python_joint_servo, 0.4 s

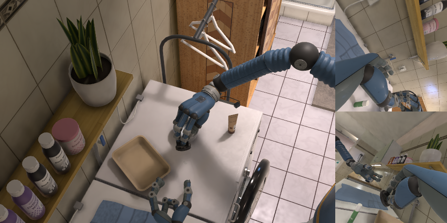R joints 114 2 6 70 -86 71 47, 814 35 228, 15 74 -66, 23 62 75, 3, tips 26 62 196, 42 92 199, 11 91 198, -19 69 90. L joints 86 71 72 108 -97 16 104, 748 270 277, 29 -95 10, -93 -25 26, 88, tips 27 -18 198, 42 -132 200, 11 -132 200, -18 -65 107. Torso joints 335. Camera 384 833 1728, 31 -49 -82, -89 -45 -7
right.servo_j([1.982, 0.041, 0.113, 1.216, -1.502, 1.244, 0.823])
right.gripper.move(0.003)
right.move_thumb(0.026, 0.062, 0.196)
right.move_index(0.042, 0.092, 0.199)
right.move_middle(0.011, 0.091, 0.198)
right.move_ring(-0.019, 0.069, 0.090)
left.servo_j([1.504, 1.242, 1.264, 1.877, -1.691, 0.276, 1.822])
left.gripper.move(0.088)
left.move_thumb(0.027, -0.018, 0.198)
left.move_index(0.042, -0.132, 0.200)
left.move_middle(0.011, -0.132, 0.200)
left.move_ring(-0.018, -0.065, 0.107)
torso.move(0.335)

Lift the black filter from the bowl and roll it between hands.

right.servo_j([1.835, 0.046, 0.273, 1.113, -1.444, 1.442, 0.809])
right.gripper.move(0.000)
right.move_thumb(0.027, 0.070, 0.194)
right.move_index(0.041, 0.087, 0.198)
right.move_middle(0.011, 0.088, 0.197)
left.servo_j([1.451, 1.157, 1.262, 1.812, -1.821, 0.411, 1.931])
torso.move(0.336)
